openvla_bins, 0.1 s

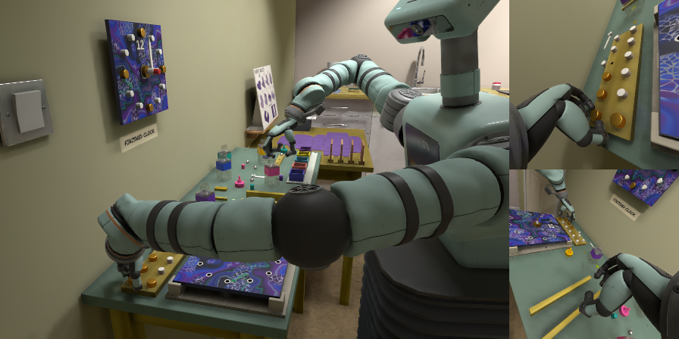R 72 -31 953, 6 99 9, -98 8 -18, 16, tips 13 19 90, 14 60 91, 5 36 62. L -236 219 663, 1 94 33, 59 26 -76, 14, tips 14 -21 90, 15 -58 92, 5 -37 62. Base. Camera 430, -1 -94 -34

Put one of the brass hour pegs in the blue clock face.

128 128 128 128 128 128 51 128 128 128 128 128 128 128 128 128 128 128 128 128 128 128 30 128 126 128 128 130 128 128 128 128 128 128 128
